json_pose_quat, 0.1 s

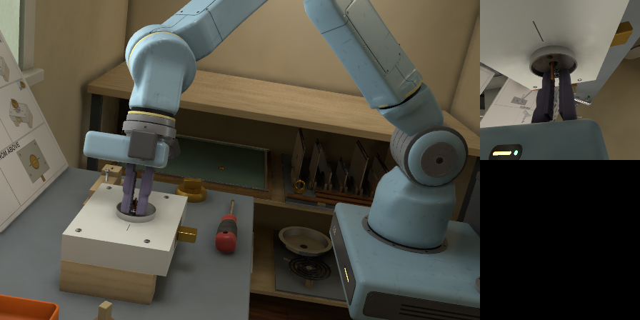R 529 332 100, -1 38 -92, -100 0 1, 8. Camera 413 990 411, -1 -95 -33, -99 -4 16
{"arm": {"position": [0.529, 0.332, 0.100], "rotation": [0.133, -0.694, 0.693, 0.143], "gripper": 0.008}}

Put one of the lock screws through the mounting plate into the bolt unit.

{"arm": {"gripper": 0.018}}
